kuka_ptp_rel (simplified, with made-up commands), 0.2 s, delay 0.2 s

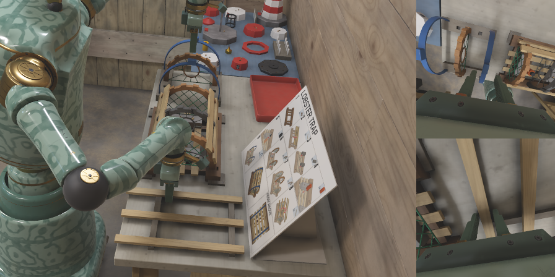R joints 78 53 -77 116 -142 109 27, 457 -233 21, 0 0 -100, 0 -100 0, 32. L joints 128 56 -101 110 -112 115 15, 478 271 220, 0 0 -100, 0 -100 0, 40. Torso joints 227. Base. Camera 506 -1212 956, 3 80 -60, 100 3 9

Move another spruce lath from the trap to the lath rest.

R: PTP_REL {A1 6.62, A2 -1.11, A3 -1.32, A4 1.16, A5 1.10, A6 5.83, A7 -5.03}
